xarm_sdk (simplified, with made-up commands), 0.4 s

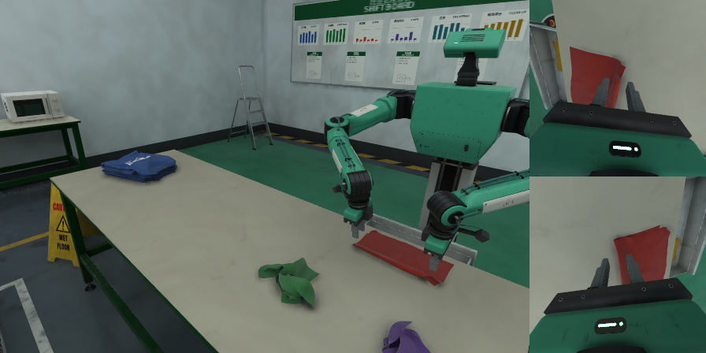R 669 -96 886, -26 0 -97, -97 0 26, 32. L 669 154 888, -26 0 -97, 97 -1 -26, 33. Base. Camera 1563 297 1459, -67 -64 -37, -69 72 0
right.set_servo_cartesian([669.4, -96.1, 885.8, 165.2, -0.1, -90.2])
right.set_gripper_position(248)
left.set_servo_cartesian([668.8, 154.1, 887.6, -165.1, 0.2, 89.7])
left.set_gripper_position(252)
base.move(0.0, 0.0, 0.0)

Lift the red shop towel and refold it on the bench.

right.set_servo_cartesian([669.5, -97.0, 887.8, 165.6, -0.1, -90.2])
right.set_gripper_position(271)
left.set_servo_cartesian([669.3, 154.2, 889.7, -165.5, 0.2, 89.7])
